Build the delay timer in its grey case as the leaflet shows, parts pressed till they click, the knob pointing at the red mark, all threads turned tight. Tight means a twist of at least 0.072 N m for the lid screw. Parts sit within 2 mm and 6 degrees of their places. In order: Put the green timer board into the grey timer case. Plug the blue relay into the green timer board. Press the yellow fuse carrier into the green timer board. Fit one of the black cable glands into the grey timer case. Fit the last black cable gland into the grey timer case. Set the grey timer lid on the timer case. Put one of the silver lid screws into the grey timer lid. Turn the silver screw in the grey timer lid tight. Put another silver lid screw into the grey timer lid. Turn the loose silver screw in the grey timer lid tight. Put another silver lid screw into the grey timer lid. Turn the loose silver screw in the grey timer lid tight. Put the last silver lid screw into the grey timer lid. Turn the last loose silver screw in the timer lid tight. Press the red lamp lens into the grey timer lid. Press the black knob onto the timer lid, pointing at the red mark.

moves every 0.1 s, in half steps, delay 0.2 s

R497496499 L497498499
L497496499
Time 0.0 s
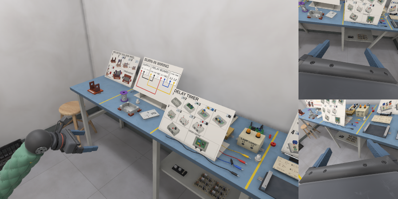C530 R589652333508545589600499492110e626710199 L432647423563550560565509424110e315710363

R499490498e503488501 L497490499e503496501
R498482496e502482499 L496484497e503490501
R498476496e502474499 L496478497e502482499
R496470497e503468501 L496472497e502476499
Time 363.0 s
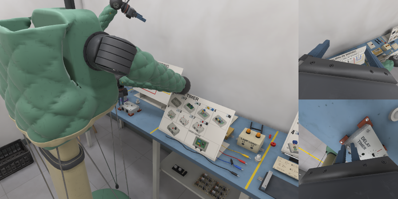C530 R444700587500600500586500551016e547620518 L492548634583550523522509403110e362610635

R503498497500384500500
R501498498500386500500
R500498497500384500500
R500498497498386499500
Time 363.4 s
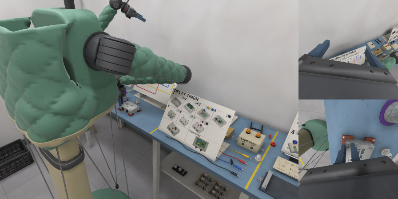C530 R444700587500600500532500595016e548610524 L492548634583550523522509403110e362610635

R501498498501384498500
R500498500500386500500
R500498497500386500500
R501498498500384500500
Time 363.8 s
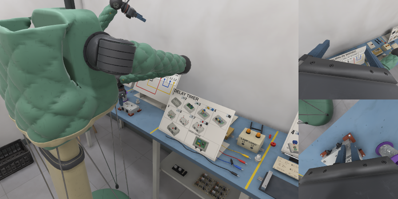C530 R444700587500600500442500581016e546595532 L492548634583550523522509403110e362610635

R500498497500386500500
R503498500500386500500
R501498498501386498500
R498498499500384500500
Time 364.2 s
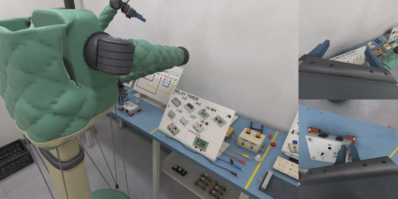C530 R444700587500600500401500511016e544584538 L492548634583550523522509403110e362610635

R498498499500384500500
R498498496500396500500
R498498496500434500500
R501498496500474500500
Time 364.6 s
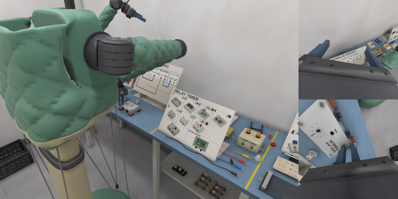C530 R445700587500600500425500433016e540575542 L492548634583550523522509403110e362610635

hold
R500498497500500500484
hold
hold
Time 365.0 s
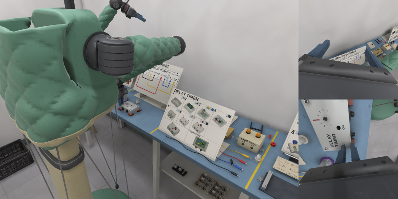C530 R445700587500600500441500420016e539574543 L492548634583550523522509403110e362610635

hold
hold
hold
R500498497501546498500
R500498497501594498500
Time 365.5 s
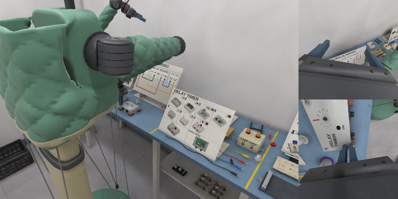C530 R445700587500600500440500420008e539574543 L492548634583550523522509403110e362610635

R500498497502614501500
R501498496502616501500
R501498496500614500500
R500498497500614500500
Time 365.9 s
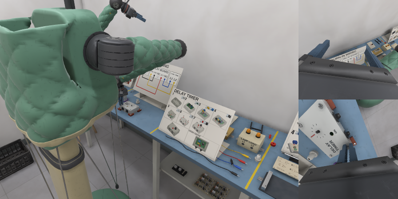C530 R444700587500600500404500471008e543582539 L492548634583550523522509403110e362610635

R500498497500616500500
R500498497502616501500
R501498496502616501500
R501498496500614500500
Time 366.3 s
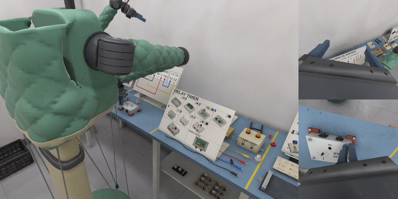C530 R444700587500600500409500542008e545590535 L492548634583550523522509403110e362610635

R500498497500612500500
R500498497501612498500
R500498497501612498500
R500498497502614501500
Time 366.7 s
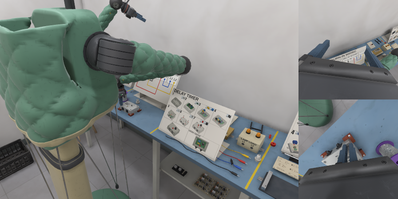C530 R444700587500600500482500598008e548604527 L492548634583550523522509403110e362610635

R500498497502614501500
R501498496500614500500
R500498497500614500500
R500498497501614498500
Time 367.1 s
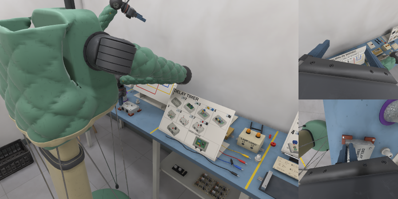C530 R444700587500600500560500580008e547617520 L492548634583550523522509403110e362610635

R500498497501616498500
R500498497500618500500
R500498497500616500500
R500498497501614498500
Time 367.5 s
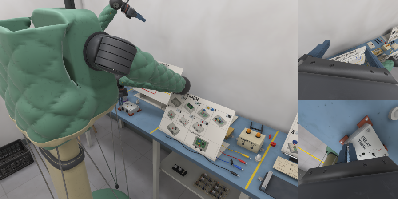C530 R444700587500600500600500509008e544631511 L492548634583550523522509403110e362610635

R500498497503616500500
R500498497502614501500
R501498496500614500500
R500498497500614500500
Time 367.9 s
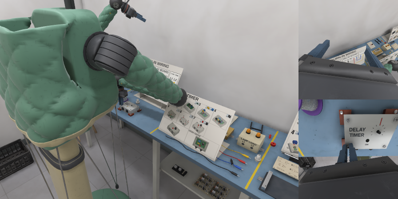C530 R444700587500600500573500432008e538646502 L492548634583550523522509403110e362610635

R500498497500616500500
R500498497500600500510
R500498497501522498508
R500498497501436498500
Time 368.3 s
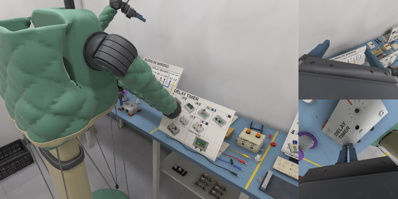C530 R445700587500600500499500400008e527659493 L492548634583550523522509403110e362610635

R501498498500392500500
R501498498500384500500
R501498498500384500500
R500498497500382500500
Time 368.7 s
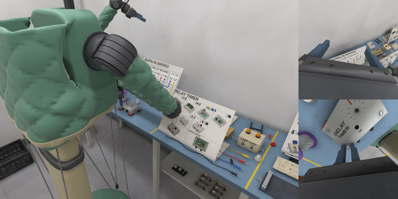C530 R444700587500600500540500408016e535649500 L492548634583550523522509403110e362610635

R500498497500382500500
R500498497500384500500
R500498497500386500500
R501498496500382500500
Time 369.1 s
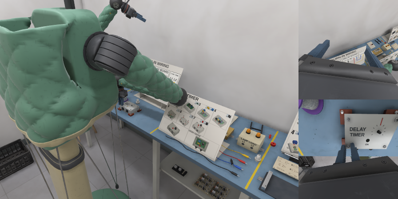C530 R444700587500600500595500468016e543634509 L492548634583550523522509403110e362610635

R501498496497386500500
R501498496498386499500
R500498497500388500500
R500498494500384500500
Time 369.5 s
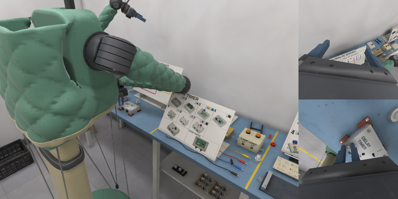C530 R444700587500600500587500550016e547620518 L492548634583550523522509403110e362610635

R501498496499386502500
R500498497500386500500
R501498498500388500500
R501498498500386500500
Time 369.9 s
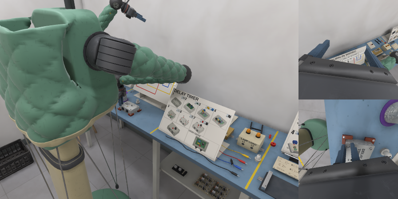C530 R444700587500600500521500598016e548606526 L492548634583550523522509403110e362610635

R501498498500384500500
R500498497500384500500
R501498498500386500500
R501498498501386498500
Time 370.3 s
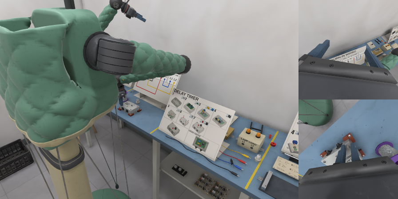C530 R444700587500600500441500581016e546594533 L492548634583550523522509403110e362610635

R498498499501386498500
R498498499500386500500
R500498500500384500500
R500498497500384500500
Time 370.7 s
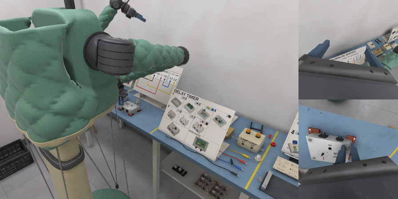C530 R445700587500600500401500511016e543584538 L492548634583550523522509403110e362610635

R501498498500384500500
R500498497500394500500
R500498497500432500500
R498498499500474500484
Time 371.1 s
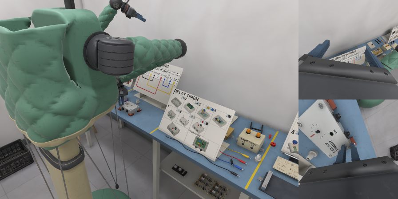C530 R445700587500600500425500434016e540575543 L492548634583550523522509403110e362610635

hold
hold
hold
hold
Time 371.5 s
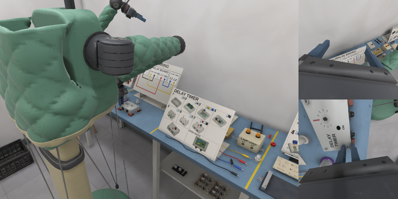C530 R445700587500600499440500420008e539574543 L492548634583550523522509403110e362610635

hold
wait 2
R500498497503546500500
R500498497503592500500
R500498497500612500500
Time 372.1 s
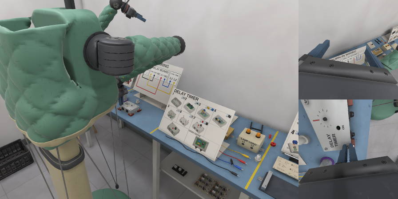C530 R445700587500600500431500428008e540575543 L492548634583550523522509403110e362610635

R501498496500616500500
R500498497502614501500
R501498496502616501500
R501498496500616500500
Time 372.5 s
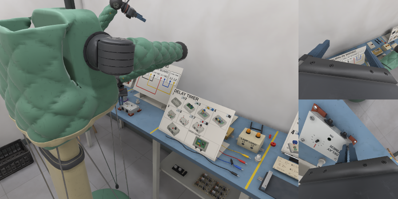C530 R444700587500600500400500502008e543584538 L492548634583550523522509403110e362610635

R500498497500612500500
R500500497500614500500
R500498497502614501500
R501498496502616501500
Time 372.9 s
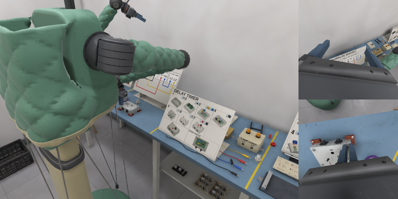C530 R444700587500600500434500575008e546595532 L492548634583550523522509403110e362610635

R501498496500616500500
R501498496500612500500
R500498497501612498500
R500498497501614498500
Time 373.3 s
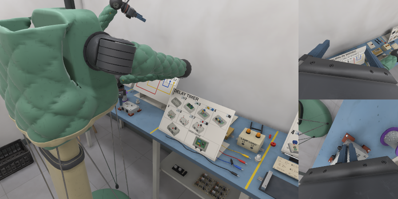C530 R444700587500600500513500599008e548607526 L492548634583550523522509403110e362610635

R500498497500614500500
R500498497502616501500
R500498497503614500500
R501500496500616500500e484562467
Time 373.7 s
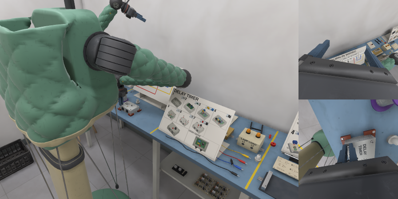C530 R444700587500600500582500558008e547620518 L492548634583550523522509403110e362610635

R500498497500614500500
R500498497500614500500
R500498497500614500500
R500498497500616500500
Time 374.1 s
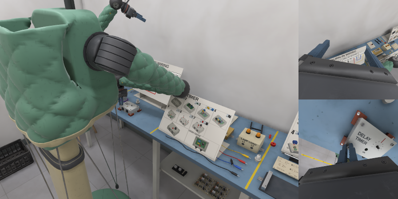C530 R444700587500600500598500478008e544633510 L492548634583550523522509403110e362610635

R500498497500616500500
R501498496500616500500
R500498497501614498500
R500498497501614498500
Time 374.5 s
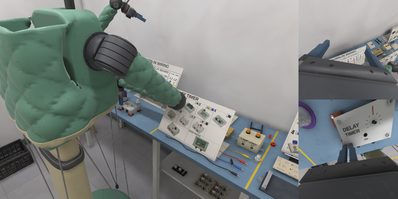C530 R445700587500600500548500412008e536648501 L492548634583550523522509403110e362610635

R498498496500600500510
R498500496500524500508
R498498499501442498500
R498498499500400500500
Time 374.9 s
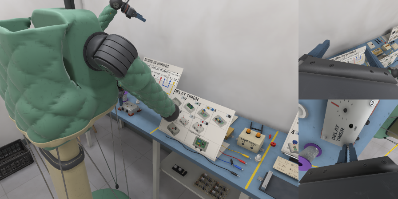C530 R445700587500600500492500400008e529658494 L492548634583550523522509403110e362610635

R500498497500390500500
R500498497500392500500
R501498498500390500500
R500498497500392500500
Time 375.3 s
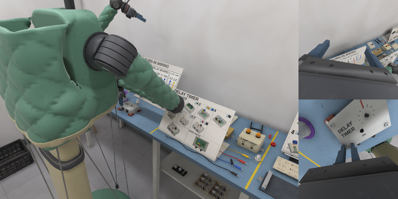C530 R445700587500600500562500422016e538645503 L492548634583550523522509403110e362610635

R500498497500392500500
R501498496500390500500
R501498496500394500500
R501498496500392500500
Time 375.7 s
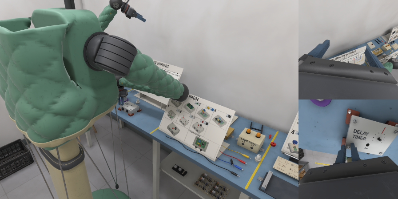C530 R444700587500600500599500489016e544631512 L492548634583550523522509403110e362610635

R500498497500392500500
R500498497500394500500
R500498497498394499500
R500498497498394499500
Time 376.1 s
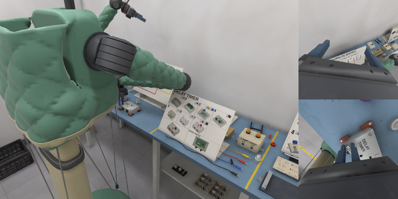C530 R444700587500600501577500563016e547617520 L492548634583550523522509403110e362610635

R503498497500402500500
R501498496500436500500
R501498496500476500500
hold
